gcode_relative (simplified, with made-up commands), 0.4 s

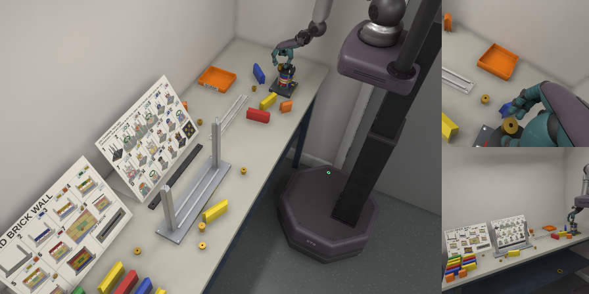R 431 -80 152, 2 19 -98, 100 0 2, 32, tips 15 23 124, 24 70 126, 6 70 125, -10 41 63, -22 40 57. Base. Camera -59 1315 1258, 33 -56 -76, -86 -51 0

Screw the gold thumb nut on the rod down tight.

G91 G1 X-0.9 Y1.7 Z10.3 A-7.7 B0.5 C-0.1 S30.3
M100 (ring) 0.1 0.5 2.7
M100 (little) -0.5 0.1 1.0
